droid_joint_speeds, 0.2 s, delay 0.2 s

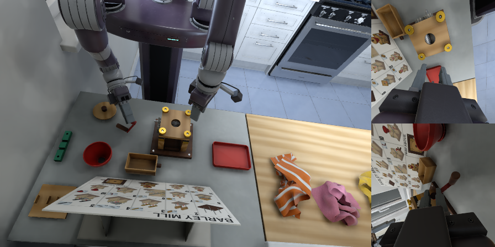R joints -10 60 39 111 -19 -86 72, 400 -56 92, 71 45 -54, -39 -39 -84, 16. L joints 0 20 31 100 0 29 -119, 422 186 225, 0 0 -100, -87 50 0, 34. Torso joints 782. Base. Camera 804 91 716, -56 9 -83, -5 99 15

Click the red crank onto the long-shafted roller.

[0.11, 0.16, -0.07, -0.19, -0.57, -0.04, 0.52, 1.00, 0.00, 0.00, 0.00, 0.00, 0.00, 0.00, 0.00, 0.63, 0.000, 0.000, 0.000, 0.00]
